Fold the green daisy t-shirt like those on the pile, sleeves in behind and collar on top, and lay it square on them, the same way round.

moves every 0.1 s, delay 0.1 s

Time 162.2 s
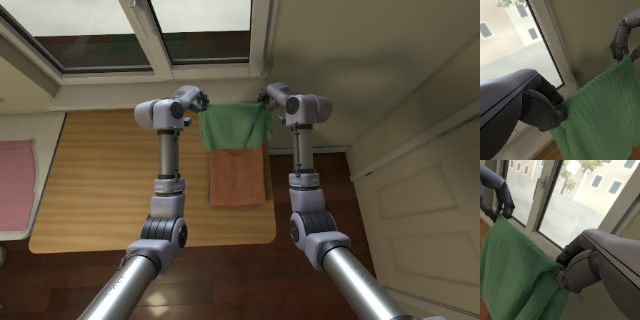C569 R520660366464592517459468585001t517544622i522560626m505560626r488558620l471553609e544637258 L468660363535592520472530409001t516456623i522440626m505440627r488443620l471449609e454638254

hold
hold
hold
B501502500
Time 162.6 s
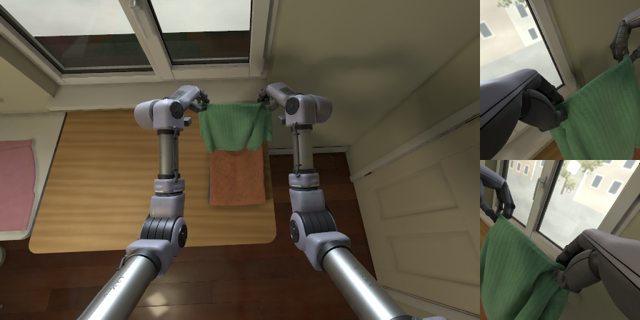C569 R520660365464592517459468585001t517544622i522560626m505560626r488558620l471553609e544637258 L468660364535592520472530409001t516456623i522440626m505440627r488443620l471449609e454638254

B502507500
L499499501 B505515500
B507523500
B510532500
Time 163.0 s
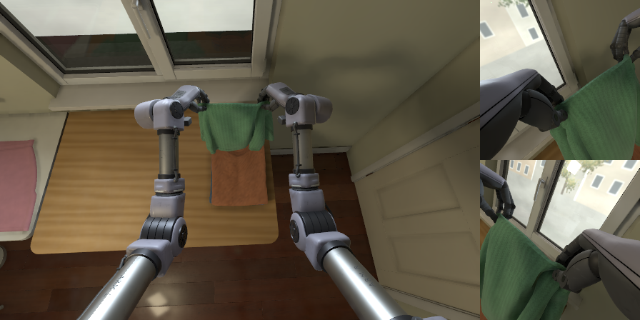C569 R521660365464592517459468585001t517544622i522560626m505560626r488558620l471553609e546637258 L468660363535592520472530409001t516456623i522440626m505440627r488443620l471449609e455638254

B512539500
B515546500
B517551500
B518557500
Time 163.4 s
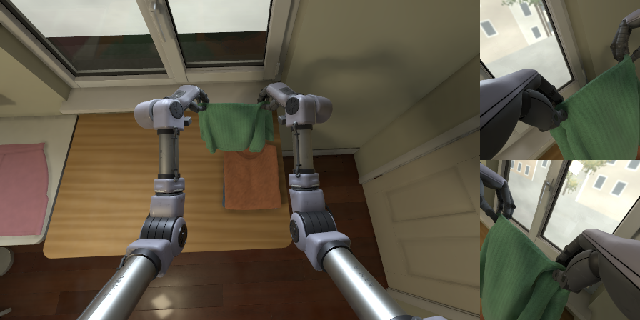C569 R520660365464592517459468585001t517544622i522560626m505560626r488558620l471553609e547637257 L468660364535592520472530409001t516456623i522440626m505440627r488443620l471449609e457638254

B519562500
B520565500
B522568500
B522568500
